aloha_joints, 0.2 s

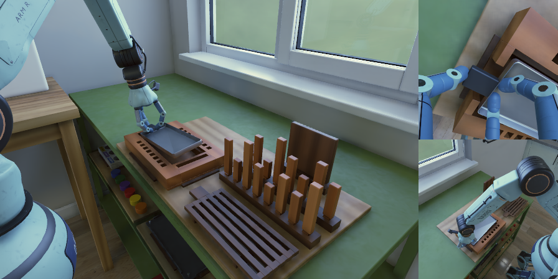R joints -40 36 102 -25 35 149, 402 303 59, 14 -9 -99, 1 -100 9, 35, tips 0 -37 146, 12 16 142, -12 16 142. Torso joints 269. Base. Camera 72 -510 466, 51 72 -47, 81 -58 -2
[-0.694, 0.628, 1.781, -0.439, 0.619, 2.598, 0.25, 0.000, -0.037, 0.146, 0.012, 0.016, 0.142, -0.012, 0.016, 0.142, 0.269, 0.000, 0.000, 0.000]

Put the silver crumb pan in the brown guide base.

[-0.693, 0.650, 1.754, -0.390, 0.643, 2.558, 0.14, 0.000, -0.019, 0.141, 0.011, 0.006, 0.139, -0.011, 0.006, 0.139, 0.270, 0.000, 0.000, 0.000]
